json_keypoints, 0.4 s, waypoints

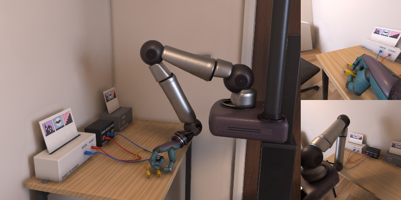R 319 200 13, 1 54 -84, 84 46 30, 5, tips 17 33 106, 18 62 107, 6 43 74, -10 40 66, -21 39 59. Base. Camera 8 1177 551, 33 -91 -24, -94 -33 -1
{"arm": {"points": [318.2, 135.9, 114.4, 308.6, 194.6, 9.4, 329.7, 206.2, 17.0], "thumb": [17.1, 32.6, 105.9], "index": [17.9, 62.3, 107.2], "middle": [6.4, 43.4, 73.7], "ring": [-9.5, 40.1, 65.7], "little": [-21.5, 38.9, 59.4]}, "base": [0.0, 0.0, 0.000]}

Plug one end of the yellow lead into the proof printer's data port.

{"arm": {"points": [324.5, 139.5, 108.9, 314.4, 198.3, 3.8, 337.0, 210.8, 12.2], "thumb": [17.9, 31.3, 106.7], "index": [17.4, 63.2, 107.5], "middle": [6.6, 43.6, 73.3], "ring": [-9.5, 40.2, 66.0], "little": [-21.4, 38.9, 59.6]}, "base": [-0.5, 0.3, 0.000]}
